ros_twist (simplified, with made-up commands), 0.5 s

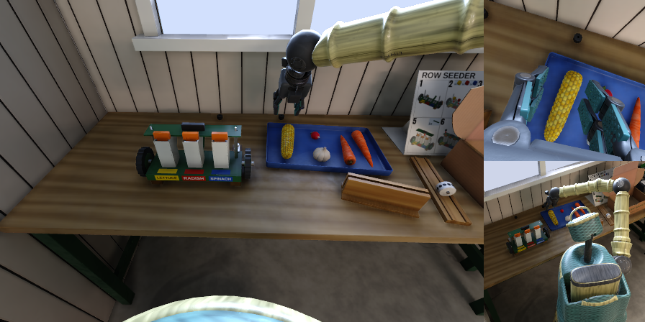R 783 138 157, 48 18 -86, 33 -94 -1, 55. Base. Camera 128 31 495, 69 28 -67, 38 -93 0

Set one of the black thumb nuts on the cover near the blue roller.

twist: {linear: {x: 0.247, y: 0.060, z: -0.087}, angular: {x: -0.01, y: 0.04, z: 0.00}}
gripper: {position: 0.055}
cmd_vel: {linear: {x: 0.000, y: 0.000}, angular: {z: 0.000}}
